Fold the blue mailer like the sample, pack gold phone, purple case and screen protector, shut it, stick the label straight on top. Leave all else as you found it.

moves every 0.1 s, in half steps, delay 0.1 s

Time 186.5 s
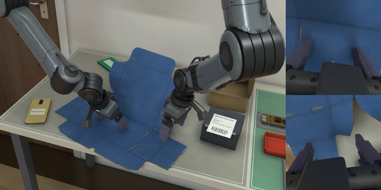C534 R527675457487599509558501581094e550562384 L478681476525591533580500440094e404574482

R479504490500500498486 L498524510474496520500
R477480480 L497522508479498514500
R467466478500498502482 L497522508486498510500
R460466487 L495520507493498505500
R458474498502500502500e484494485
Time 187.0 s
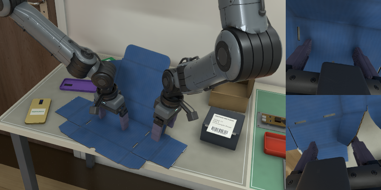C534 R518672454488599508558500582076e547562382 L479681476510599514581500441094e402573483

R451486503
R446496506502500502500 L495518505
R448510515
R457524523
R473530536
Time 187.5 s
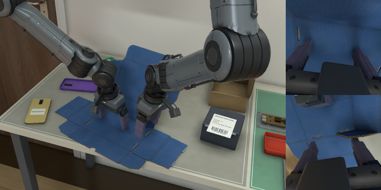C534 R505672457486599510558500581076e541564385 L479681476510599514581500441094e402573483

R487532538
R497522526
R501508508
hold
R500500498502500500500
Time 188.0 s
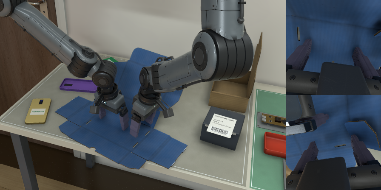C534 R503677463486599510558500582076e539568391 L479681476510599514581500441094e402573483

R492498488505500497500
R482494474510500492500
R469490456519500487500
R460490440523500484500 L495516505
R454492431526500480500 L497506508
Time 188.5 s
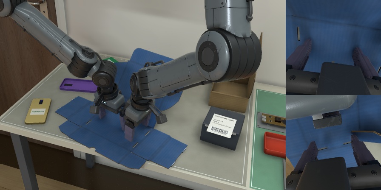C534 R498675456493598520558487581076e540565387 L479681476510599514581500441094e402573483

R452498428529502477500 L499494508e496498511
R450500428531502475500 L502484511
R452498430529500475500 L510478514500498500500
R463498445522500482500 L525474531
R476500465514500488500 L540470546
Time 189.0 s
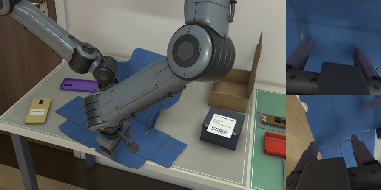C534 R484674435514587547551453572076e523562380 L481677480510599514582500442094e401573486

R492502486 L538474546
L523482531
R500502498500502500500 L512492512
hold
R498500500500500500500
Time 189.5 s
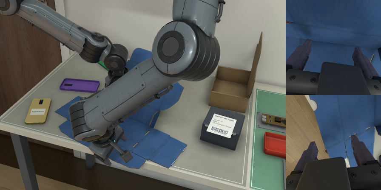C534 R483674433517585549550450570076e520562381 L487672488510599514582500442094e403573487

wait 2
R502502500
hold
R502502500
hold
R500502500
L500500500
hold
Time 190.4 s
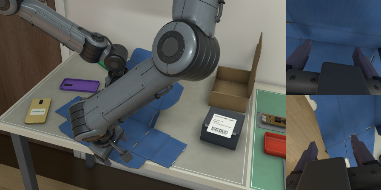C534 R483674433517585549550450570076e520562381 L487673488510599514582500442094e403573487

L501502506500498500500
L507508520500496500500
L509514526500494500500
L510520524
R505500505 L509518516
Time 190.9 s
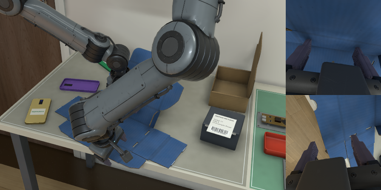C534 R483674433517585549550450570076e520562381 L489675492509599514584500445094e406574487

R512502514500498500500 L506512509
R519504528500496500500
R526504537500496500500
R528504538
R523504529500498500500
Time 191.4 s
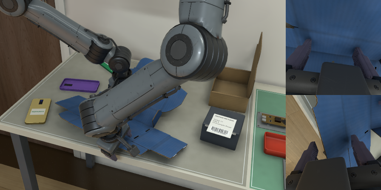C534 R488675440515585550549450571076e525563382 L489677494509599514584500445094e408574487

R513502519500498500500 L497498493
R506500509 L489492484
R502500502 L477488467
L463488446e465494500
L460496440
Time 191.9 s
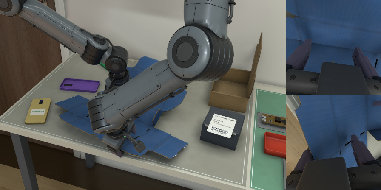C534 R490675443515585550548450572076e527564383 L485675486509599514584500445094e403573486

L469508456
L485520473
L492530488
L497534495
L496532497
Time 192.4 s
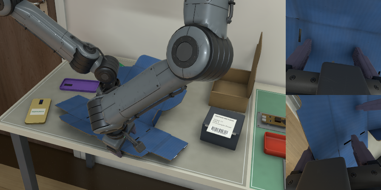C534 R490676443515585550548450572077e527564383 L480679479510598515584500445094e402573485

R502496502497500504500 L496528497
R505490505491500506500
R507486507488500510500
R507484507488500510500
R508486510486500512500
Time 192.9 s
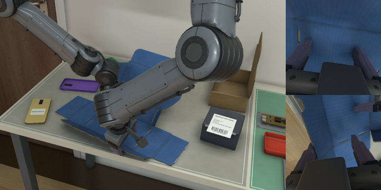C534 R491673444510590543550459576077e532563381 L480681479509598515584500446094e404573483

R511488516481500515500
R516488523479500516500
R517492528476500518500
R517496530476500518500
R519500530479500516500
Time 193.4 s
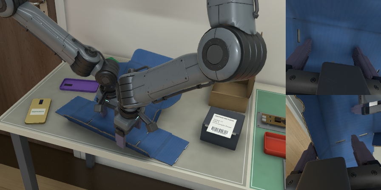C534 R494671448494597523554484582077e542563382 L480681479509598515584500446094e404573483

R518502526481500513460
R513500517486500508460
R507500507493500505460
R501500496
R494500487498502502500
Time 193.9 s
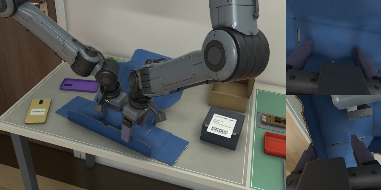C534 R496672451487598512555497584061e542563384 L480681479509598515584500446094e404573483

R491502482498500502460
R491502482498500500460
R491502482498500500468
R493502482
R494502487500502502500
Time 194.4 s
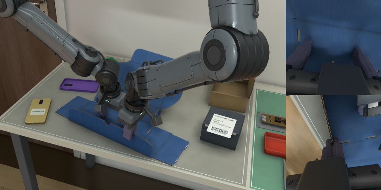C534 R492672446486599510554500584003e542563382 L481681479509598515584500446094e404573483

R499502494
R499502494
hold
hold
hold
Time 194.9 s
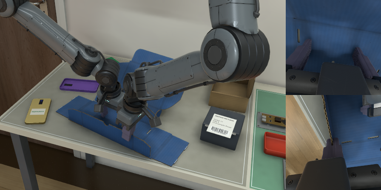C534 R492672445486598510554499584003e542562382 L481681479510598514584500445094e404573483

L492500499
L490486500500504502500
R501502496498502502500 L482464501499516504500
L471448503499528508500
L461444503500532510500
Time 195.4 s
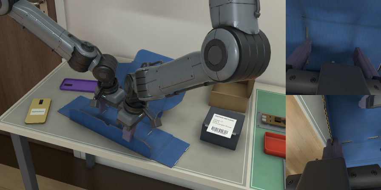C534 R492672445486598510555500583003e542562381 L476674479507599513577503436094e397572487

L459444503500534510500
L452450506498536510500e453476534
R498502500 L444460508498536512500e452474532
L431478512498534510500e450472528
L423492512499536508500
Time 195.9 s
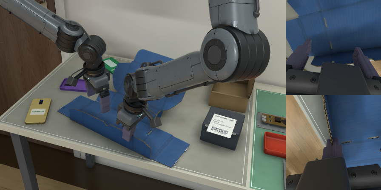C534 R492672445486598510555500583003e542562381 L461662481502599510551508414094e383565496

L420498516499536508500
L424500517497536508500
L428500517497536508500
L434500518499534508500
L451506513499526506500
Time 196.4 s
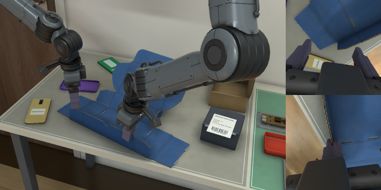C534 R492672445486598510555500583003e541562381 L440662485498600508517509402094e371555504

L472516509497520504500
L490542508495522505500
L501562508493524507500e540526505
L507548507493520505500
L512524512495516503500
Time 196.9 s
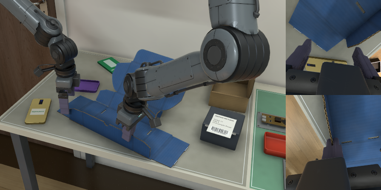C534 R492672445486598510555500583003e542562381 L437673488495600504496504400094e377557506

L526508525498522502500
L546500537498530502500
L560496537498532502500
L569494525498532502500
L569494492498530502500
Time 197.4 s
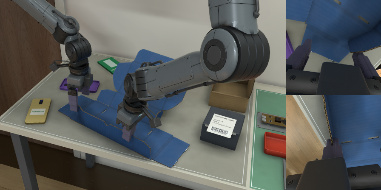C534 R492672445485598510556500583002e541562381 L450673496494600504469502405094e388561510

L564496463498530502500
L554504451498526500500
L543512453500520500500
L526512458
L514506466500502500500
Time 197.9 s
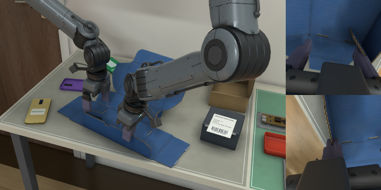C534 R492672444485599509555500584003e542562381 L464674485494600504449500414094e400567507

L506504481
L503504494e508500503
L495498515
L487492536
L472484562
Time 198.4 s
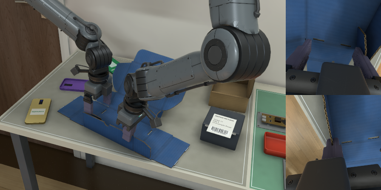C534 R492672445486599509555500583003e542562381 L463673486494600503449500414094e400566509

L467478579
R500502502500500500500 L473480568
R500502500 L484488544
L494494521
hold
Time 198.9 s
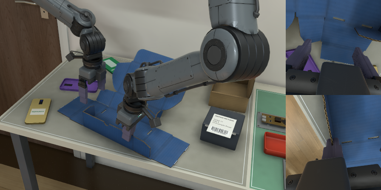C534 R492672445486599510555500583003e542562381 L457669501494600504449500414094e393561514

hold
hold
hold
L504502511504500499500
L508504522509498496500
L514506535515496495500
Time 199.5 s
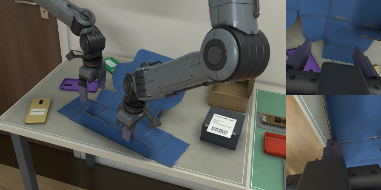C534 R492672445486599510555500583003e542562381 L458669503495600506450503414094e393561515

L517508540520496493500
L513514529513496494500
L502526513507498497500
L496540499
L495544493
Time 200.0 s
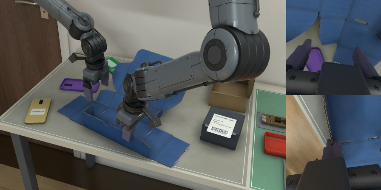C534 R492672445486599510555500583003e542562381 L460673509499599517453514413094e395561517

L492528488498502502500
L489504484493504503472
L490476478491504502500
L495458471491506502460e480490507
L506460469493506505460
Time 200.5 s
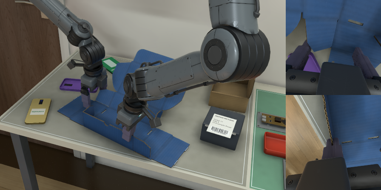C534 R492672445486599510555500583003e542562381 L458676505498599513450510414093e395561516

L517470464493506505460
L526482458491506502465
L530492459491504502500
L539510466493504503500
L545524478493504503500
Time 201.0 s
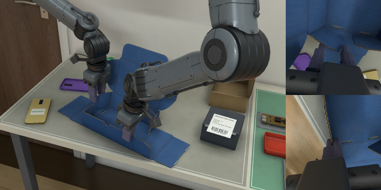C534 R492672445486599510556500583003e541562381 L464670495495600506446502416036e400565512

L546532492
L538530503
L523520506
L511510504
hold
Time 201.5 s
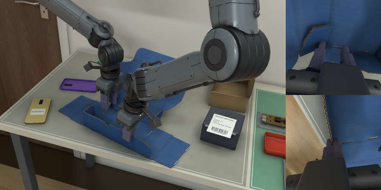C534 R492672445486599510556500583003e541562381 L473677494494600504445500417036e410568509

L500498500500502500540
L491484502500502498540
L485468505499500496540
L472444507495498495540
L465428504492500497540
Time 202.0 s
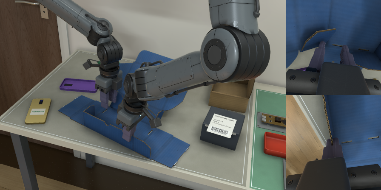C534 R492672445486599510556499583003e541562381 L471672495496600503444500417049e403565511

L471438505492500499538e453482514
L485460503492500499500
L502478509492500501500
L512490512493500505500
L514496511495500503500
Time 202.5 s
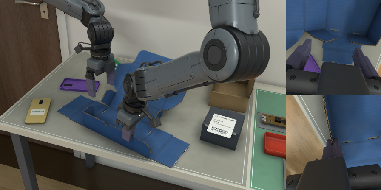C534 R492672445486599510555500583003e542562381 L467659496498600496444495417094e396563513

hold
hold
hold
L504518499500500502500
L507534497498500502500
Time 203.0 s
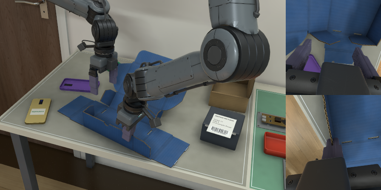C534 R492672445486599510555500583003e542562381 L468659497496600494445493417094e400564513

L502534490
L491526482
L484512475
L479500472
L476500467498500502500
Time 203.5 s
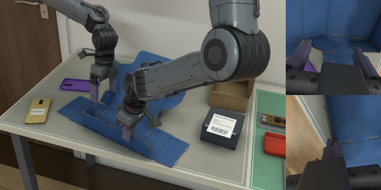C534 R492672444486599509554500584003e542562381 L468665494496600494445493417094e399564511

L477502467
L477506469
L479510472
L480512474
L484514479
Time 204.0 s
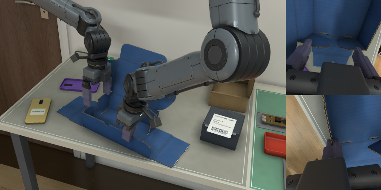C534 R492672444486599509555500584002e542562381 L463665486496600494445493417094e395564509

L490516488500500500500
L498518500505500497500
L501518504507500497500
L499518506504500499500
L499516504502500500500
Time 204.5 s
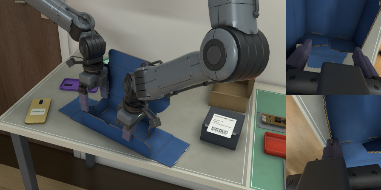C534 R492672445486599510556499583003e541562381 L462667484499600498444498417094e393563510

hold
hold
R499502496500498502514
hold
hold
hold
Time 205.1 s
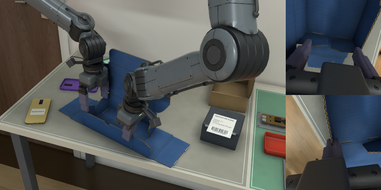C534 R492672445486598510556500583014e541562381 L462667484499600499444498417094e393564510

hold
hold
R502496500
R509486498
R516474493500502500484
R523464488
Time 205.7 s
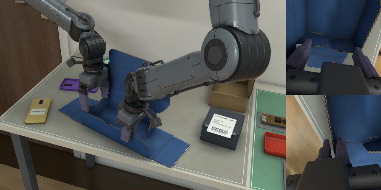C534 R493670444485598510555500583017e543561379 L462667484499600498444498417094e393564510

R530464483500502498500
R537480462
R541498442500502500500
R537508440
R531516453
